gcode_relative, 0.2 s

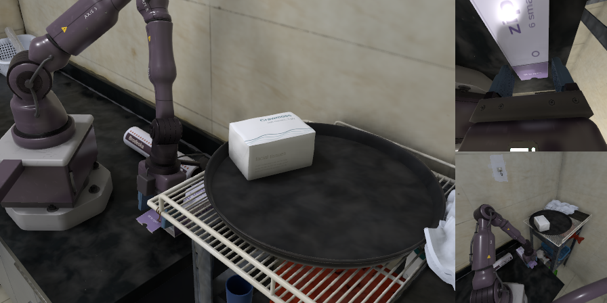R 257 -123 862, -14 -13 -98, 71 -70 -1, 69. Camera 409 -832 1447, -1 85 -52, 100 1 0

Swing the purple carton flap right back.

G91 G1 X-0.3 Y-0.7 Z-0.7 A1.1 B-1.0 C0.0 S68.8
